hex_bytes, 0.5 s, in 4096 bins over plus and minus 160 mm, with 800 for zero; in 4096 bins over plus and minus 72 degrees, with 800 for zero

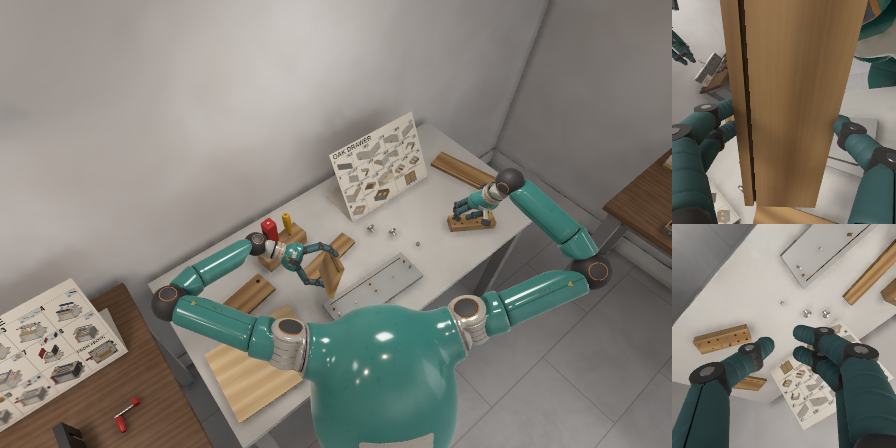R 384 1067 826, -26 94 24, -96 -26 -2, 17, tips 0 -18 146, 12 17 146, -12 16 147. L -44 1158 693, 92 37 -15, -37 65 -66, 88, tips 0 55 145, 12 -51 147, -12 -51 147. Base. Camera 1403, -1 80 60, 100 2 0

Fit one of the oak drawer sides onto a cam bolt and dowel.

800800800800800800DBE8008008008008008008008008006C64B1D28A3A80A5BB6B3800800800800800800800800800800800800
